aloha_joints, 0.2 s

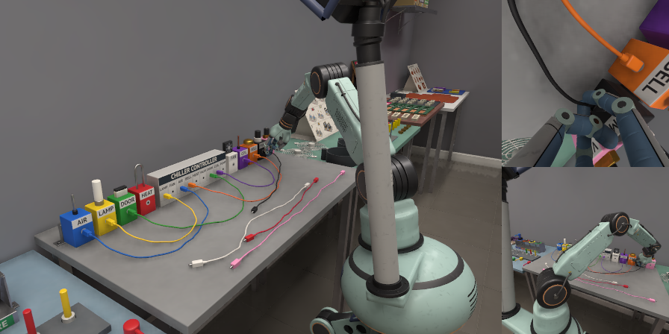R joints 41 39 72 38 44 -64, 558 -398 856, 47 0 -88, 88 1 47, 12, tips 0 29 102, 9 -1 145, -4 -1 144. Torso joints 149. Base. Camera -253 933 1354, 53 -78 -34, -82 -57 1
[0.722, 0.686, 1.257, 0.659, 0.761, -1.117, 0.08, 0.000, 0.029, 0.102, 0.009, -0.001, 0.145, -0.004, -0.001, 0.144, 0.149, 0.000, 0.000, 0.000]

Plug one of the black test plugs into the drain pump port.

[0.730, 0.669, 1.287, 0.674, 0.753, -1.138, 0.08, 0.000, 0.028, 0.101, -0.001, 0.005, 0.143, 0.006, 0.005, 0.141, 0.149, 0.000, 0.000, 0.000]
